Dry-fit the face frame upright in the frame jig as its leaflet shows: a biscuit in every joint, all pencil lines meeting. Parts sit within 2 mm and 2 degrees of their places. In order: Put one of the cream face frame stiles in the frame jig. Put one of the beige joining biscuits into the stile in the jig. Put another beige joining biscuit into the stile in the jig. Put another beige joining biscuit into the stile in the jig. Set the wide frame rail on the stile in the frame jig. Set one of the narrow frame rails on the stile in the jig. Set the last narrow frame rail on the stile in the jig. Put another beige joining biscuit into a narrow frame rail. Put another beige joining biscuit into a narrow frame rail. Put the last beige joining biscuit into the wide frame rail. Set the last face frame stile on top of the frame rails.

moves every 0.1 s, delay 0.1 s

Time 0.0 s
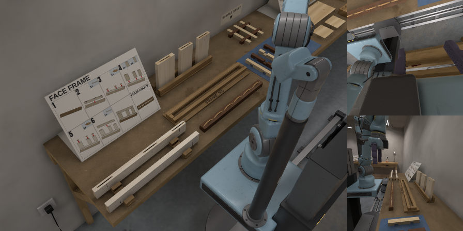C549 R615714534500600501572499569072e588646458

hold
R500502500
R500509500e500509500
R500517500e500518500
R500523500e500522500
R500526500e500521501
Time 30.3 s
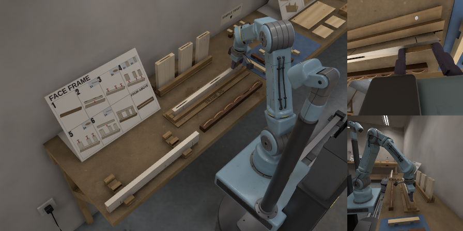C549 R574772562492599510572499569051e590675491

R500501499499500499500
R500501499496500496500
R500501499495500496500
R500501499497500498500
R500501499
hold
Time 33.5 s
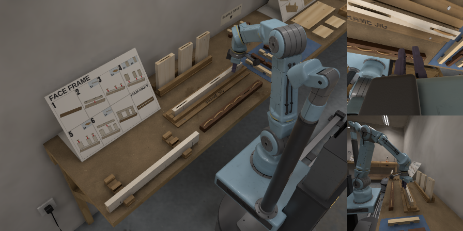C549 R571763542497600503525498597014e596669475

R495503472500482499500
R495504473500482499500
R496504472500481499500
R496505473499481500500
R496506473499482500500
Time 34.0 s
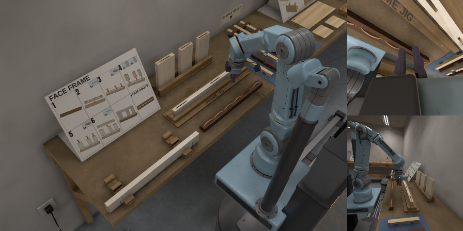C549 R568765527497600502489498599014e599667466

R496507474500482499500
R496508474500482499500
R496508474500482499500
R496508475500482499500
R496510480500481499500
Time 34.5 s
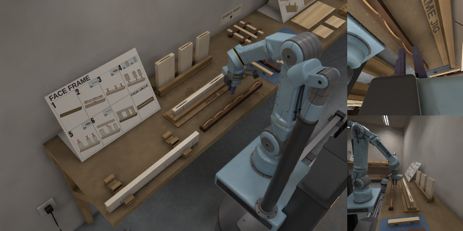C549 R566769512499600501456498590014e601666459

R498511485499481500500
R498510488499482500500
R498509490500484499500
R499506494500490499500
R500502498500496500500
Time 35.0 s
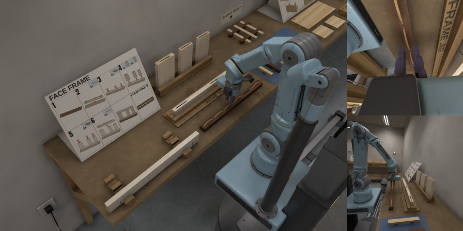C549 R565774506500600500431500572014e601666459

R500500500
hold
R500502500
R500509501
R499515501
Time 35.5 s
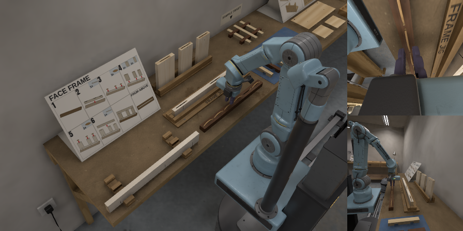C549 R565776506500600501430499572014e600667461

R498516502
R498512501
R499506500
hold
R500500500
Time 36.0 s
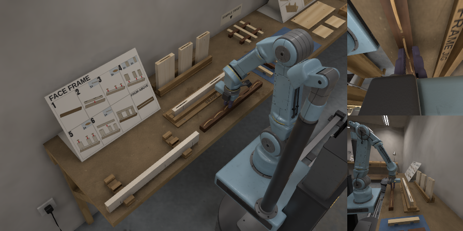C549 R564781507500600501430499572014e596667465

hold
R500500500500500500486
hold
hold
hold
R501500500
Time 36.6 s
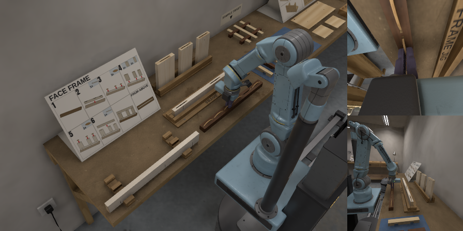C549 R564781507500600501430499572003e596667465

hold
R501498500
R500488502
R498478506
R492475519
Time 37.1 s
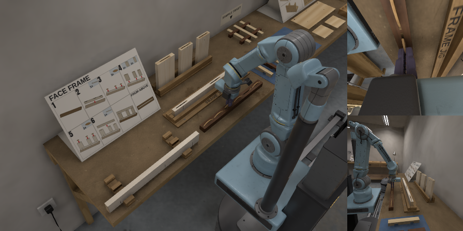C549 R564776508499600501430499572002e599667462

R487477532
R484481540
R484486542
R483490543
R484493540
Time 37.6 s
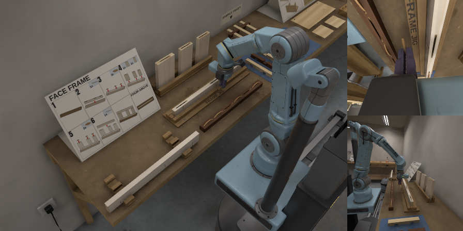C549 R555766529500600500430500572002e592669473

R487499532
R491504523
R495504512
hold
R500500500
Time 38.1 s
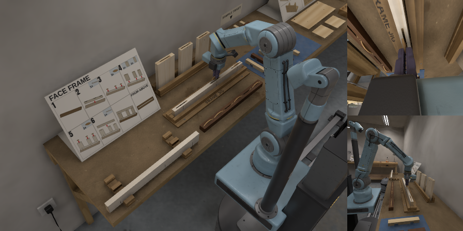C549 R551767540500600501430499572002e588672481

hold
hold
R500504500
R500508500
R500509500
R500508499
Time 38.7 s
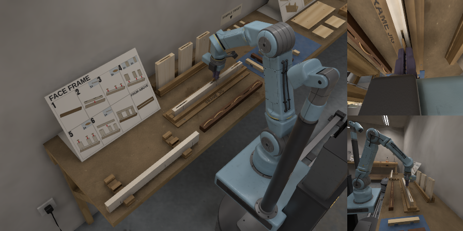C549 R551770540500600501430499572002e587673482

R500508500
R500507500
hold
hold
hold
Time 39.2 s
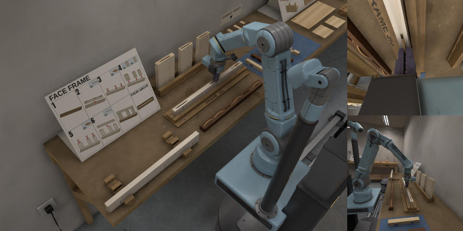C549 R551772540500600501430499572002e586673483

R500501500500500500510
R500501500500500500508
hold
hold
hold
R500498499
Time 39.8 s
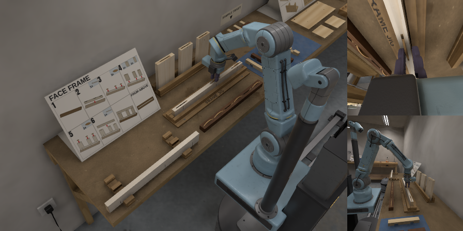C549 R551772540500600501430499572014e586673483

R501495497
R501487491
R501481482
R501485466
R501493452
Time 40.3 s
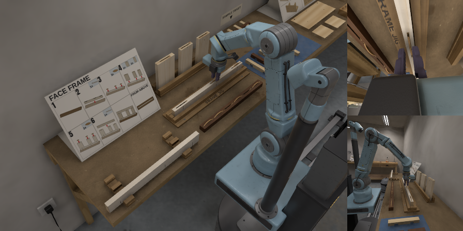C549 R551766534500600501430499572014e591670475

R502499446
R502504446
R502510447
R502514450
R501517462
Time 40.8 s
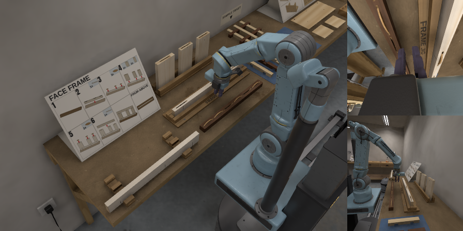C549 R552768504500600501430499572014e599666458

R501518474
R500512488
R500504496
hold
hold
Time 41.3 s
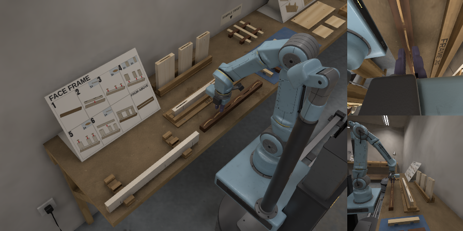C549 R553775495500600501430499572014e599666458

R499508501
R498516501
R498516501
R499512501
R500507501
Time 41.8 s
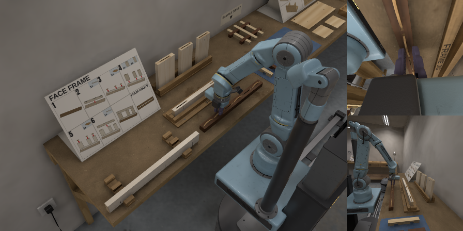C549 R552781495500600501430499572014e594667463

hold
hold
hold
R500500500500500500486
hold
hold
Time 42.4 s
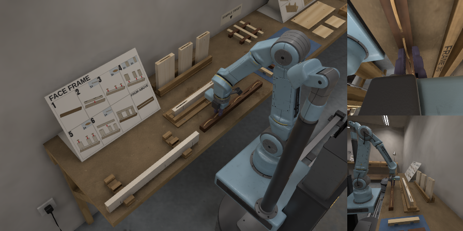C549 R552781495500600501430499572009e594667463

hold
hold
hold
R500497499
R497485500
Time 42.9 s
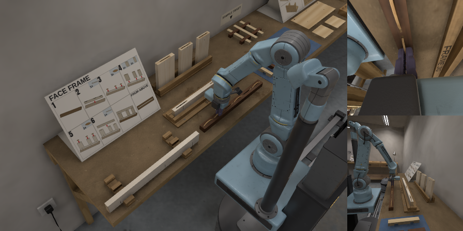C549 R552781495499600501430499572002e594667463

R492473501
R477470504
R461474507
R451480508
R449487508
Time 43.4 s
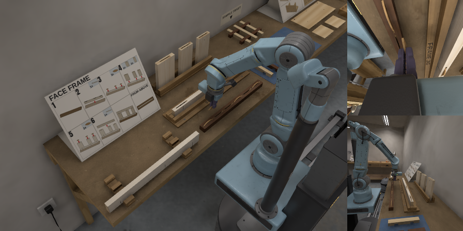C549 R539768497500600501430499572002e592668463

R449493509
R450497508
R458502506
R470507505
R484506503
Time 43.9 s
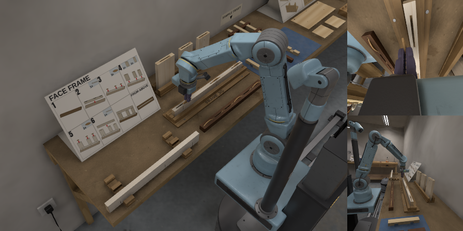C549 R514766501500600500430500572002e576673473

hold
hold
hold
R501502500
R501503500
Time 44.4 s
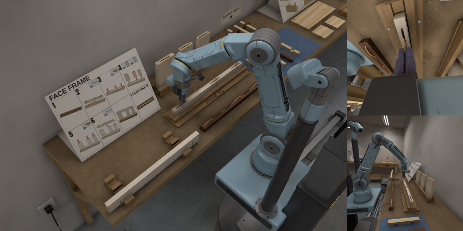C549 R511767502500600500430499572002e575673473

R500505500
R500506500
R500507500
R500508500
R500508500
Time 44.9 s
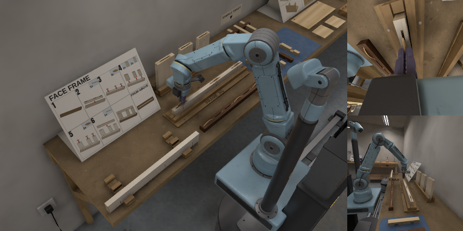C549 R511770502500600500430499572002e574674474

R500507500
hold
hold
hold
R500501500500500500526
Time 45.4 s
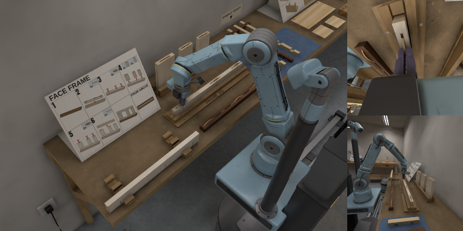C549 R511772502500600500430499572002e573674475

hold
hold
R500500500
hold
R501498499
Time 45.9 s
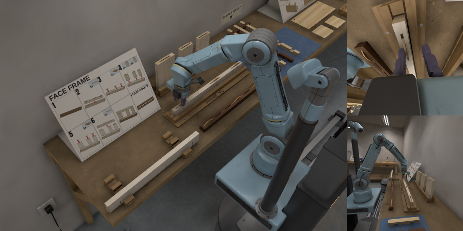C549 R511773502500600500430499572032e573674475

R501494499
R500484500
R499474503
R496466510
R493462517
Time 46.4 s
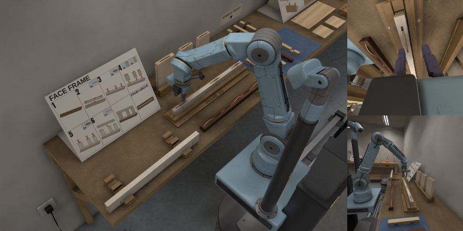C549 R511762503499600501430499572032e577673473

R490462524
R488464527
R486468531
R486470534
R485474537
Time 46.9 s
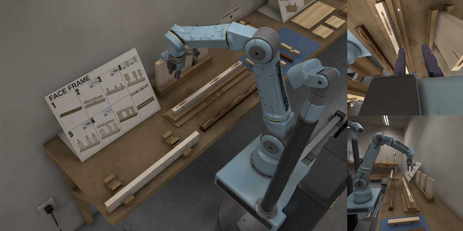C549 R504742519499600501430499572032e574675478

R484477538
R483483539
R483490539
R487503530
R492512519
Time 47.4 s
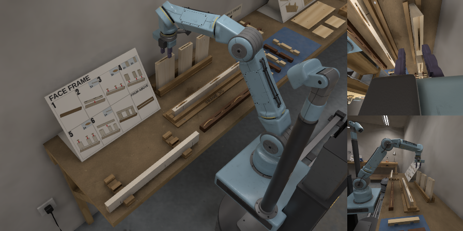C549 R496735538500600500430500572032e563684491

R497510509
hold
R500500500500500501500
hold
hold
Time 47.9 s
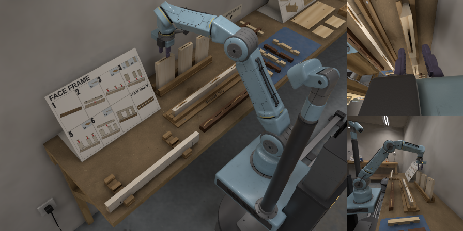C549 R495737541499600500430499572032e562686493

hold
hold
R500510499
R500520499
R500524501
R499522501
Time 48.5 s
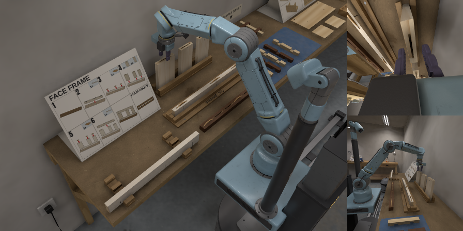C549 R495744541499600500430499572032e562686493

R499517501
R499511501
R499505501
hold
hold
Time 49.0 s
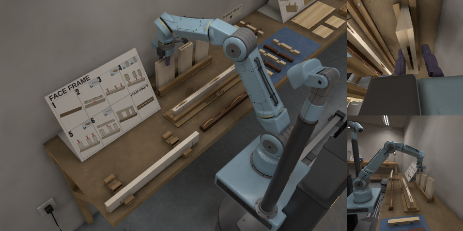C549 R495750541499600500430499572032e561687494

hold
hold
R500500500500500500468
hold
hold
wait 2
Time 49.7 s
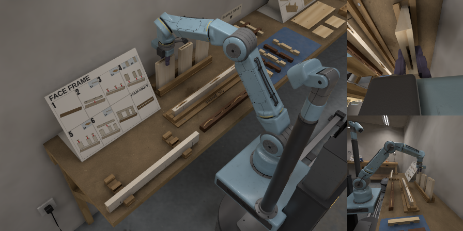C549 R495750541499600500430499572019e561687494

hold
R500497500
R500486500
R501473498
R506467486
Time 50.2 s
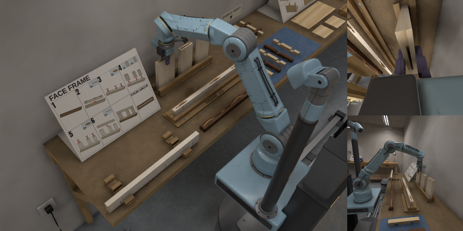C549 R495745541499600500430499572018e562686493

R512468474
R516473463
R518481458
R520486455
R520489454
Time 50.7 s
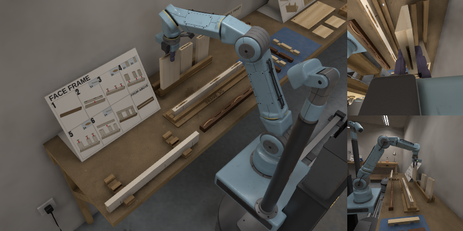C549 R502732524499600500430499572018e574675479

R520493454
R519498457
R516504466
R510510477
R505508490
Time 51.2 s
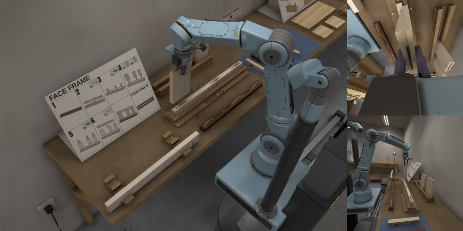C549 R512731502499600500430499572018e586669466

R502502497
hold
hold
R500504500
R500507500
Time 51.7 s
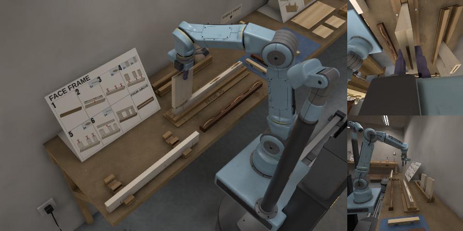C549 R513732500499600500430499572018e586669465

R500508500
R500507500
R500507500
R500506500
hold
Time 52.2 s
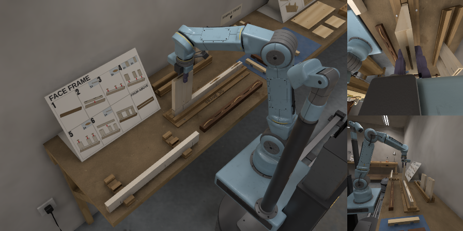C549 R513737500499600500430499572018e586669466

hold
hold
R500502500500500500513
hold
hold
hold
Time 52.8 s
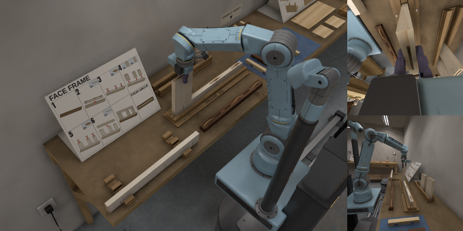C549 R513737500499600500430499572031e586669466

hold
hold
R500499500
R501497499
R501487499
R500474499
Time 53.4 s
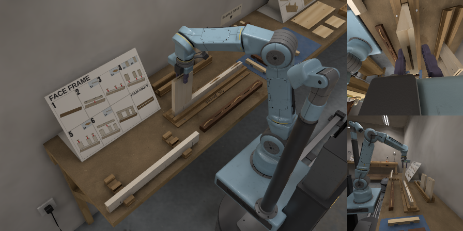C549 R513735500499600500430499572032e587669465

R501469511
R503474531
R504485547
R504495553
R504502555
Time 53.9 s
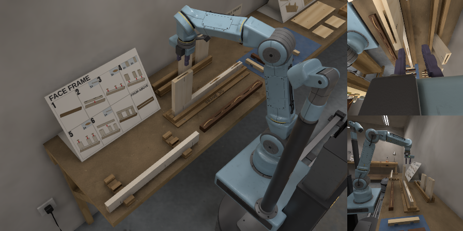C549 R515723517499600500430499572032e583671472

R505507556
R505510555
R505511554
R504514553
R505517553
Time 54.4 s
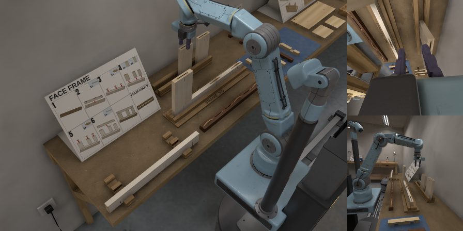C549 R517729548499600500430499572032e575678490

R504520545
R503521532
R501516519
R500508508
R500501501
